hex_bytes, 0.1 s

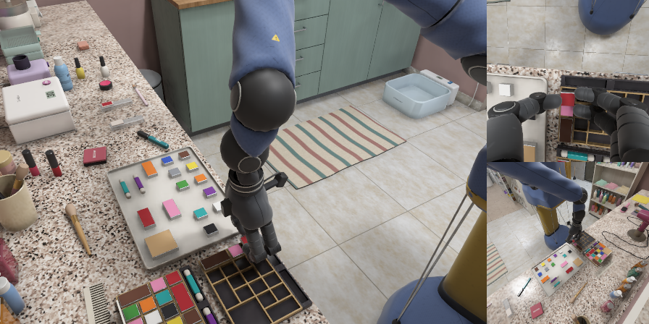R 10 634 519, 3 99 13, 48 9 -87, 18, tips 0 -21 159, 15 20 160, -15 20 160. Base. Camera 667, 0 64 77, 100 0 0

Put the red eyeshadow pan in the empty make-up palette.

8037FE81C800800800FA6800800800800800800800800800800800800
